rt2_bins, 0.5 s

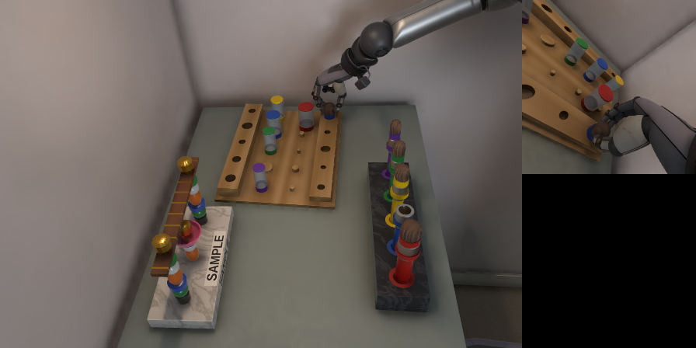R 546 -408 53, 0 0 -100, 97 -26 0, 20, tips 13 23 104, 20 56 105, 5 56 105, -8 34 53. Base. Camera 475 486 687, 21 -70 -68, -98 -19 -10

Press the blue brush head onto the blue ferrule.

0 118 156 178 127 128 138 239 128 129 128 128 127 127 129 127 127 128 128 126 128 128 128
